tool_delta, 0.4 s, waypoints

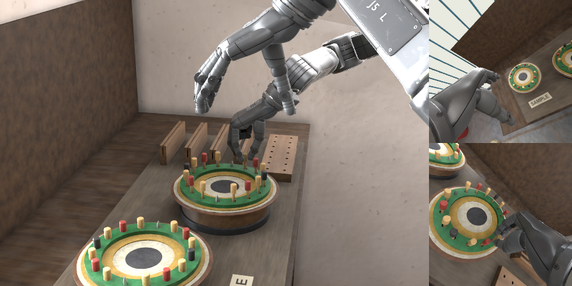R 73 498 1118, -3 100 0, -100 -3 4, 5, tips 15 37 125, 24 57 126, 6 56 126, -10 41 61, -21 40 55. L 45 226 681, 0 100 0, 98 0 -21, 96, tips 15 12 123, 21 -106 124, 4 -106 125, -13 -107 122, -28 -104 102. Base. Camera 620, 0 39 92, 100 0 0

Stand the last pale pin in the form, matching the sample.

R500500494500500500505t500498500i500504500m500503500r500500500l500500500 L500500500 B500500500
